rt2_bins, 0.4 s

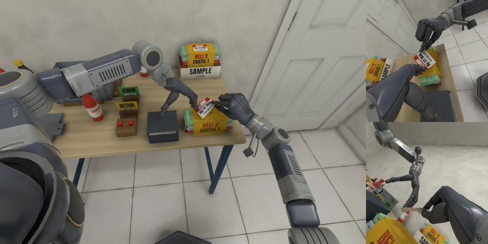R 582 55 153, 41 84 -34, 0 38 93, 0, tips 15 39 124, 17 51 125, 6 44 67, -10 42 60, -21 40 54. L 524 175 136, -21 5 -98, -69 70 19, 96, tips 15 19 119, 21 -113 120, 4 -113 122, -12 -114 118, -28 -111 98. Base. Head 18 51. Camera 107 24 619, 60 19 -78, 31 -95 0

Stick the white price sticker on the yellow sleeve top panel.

0 131 125 128 128 126 128 255 129 128 128 128 128 128 128 128 129 128 128 128 128 128 128 127 127 129 128 127 126 0 128 128 128 128 128 128 128 128 128 128 128 128 128 128 128 128 128 128 128 128
